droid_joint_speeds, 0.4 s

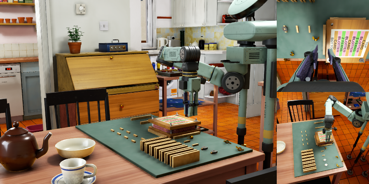R joints 27 109 -74 121 -66 93 -105, 527 236 876, 0 0 -100, 39 -92 0, 30. Torso joints 545. Base. Camera 946 1600 1199, -14 -98 -16, -99 15 -2

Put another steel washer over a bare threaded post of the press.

[-0.79, 0.06, -0.27, -0.59, -0.08, -0.03, 0.16, 0.72, -0.001, 0.000, 0.000, 0.000]
